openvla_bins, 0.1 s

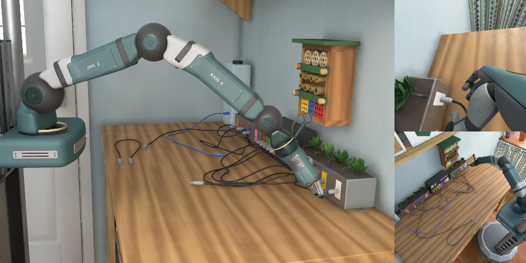R 338 141 1267, 62 46 63, 12 74 -66, 33, tips 15 14 109, 16 79 109, 6 44 76. Base. Camera 479, 2 -97 -22

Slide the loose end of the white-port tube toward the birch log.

120 123 125 128 129 128 85 128 128 128 128 128 128 128 128 128 128 128 128
